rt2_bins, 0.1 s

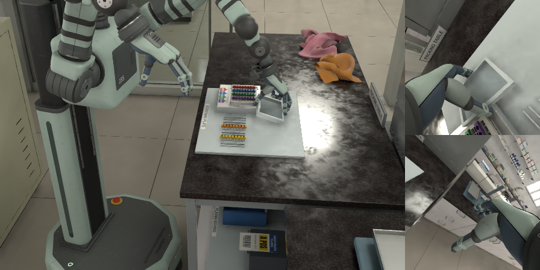R 425 -395 347, 0 0 -100, 100 0 0, 81, tips 13 -10 103, 18 89 104, 3 90 105, -11 90 102. L 557 134 35, -26 -5 -96, -94 -22 26, 81, tips 13 11 103, 20 -89 104, 5 -90 105, -8 -34 56. Base. Camera 781 -1226 797, -27 80 -54, 95 31 -1

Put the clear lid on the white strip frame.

0 128 128 128 128 128 128 0 128 128 128 128 128 128 128 128 128 128 128 128 128 128 128 128 128 128 2 128 124 129 128 129 128 128 130 128 128 128 128 128 128 128
